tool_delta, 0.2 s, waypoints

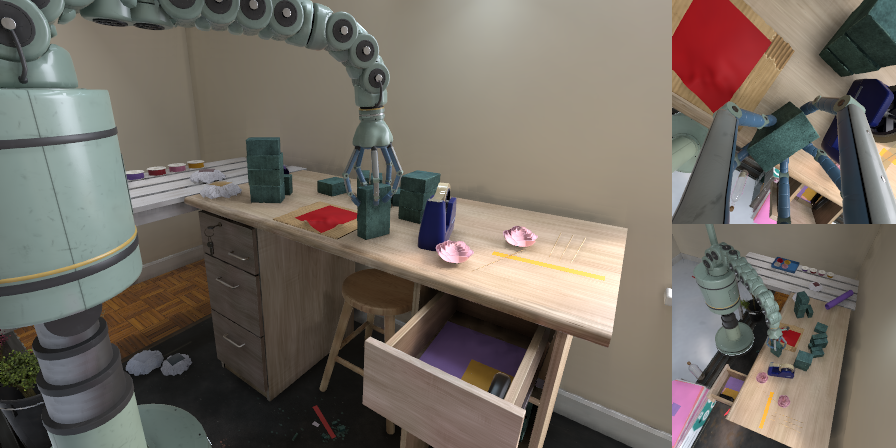R 101 262 906, 9 99 6, 57 0 -82, 37, tips 0 -28 191, 45 -15 191, 14 19 189, -13 18 190, -44 -14 191. Camera 523, 0 34 94, 100 0 0

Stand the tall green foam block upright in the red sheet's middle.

R500500500500500500485t500511496i481505497m495492497r508489496l517504497
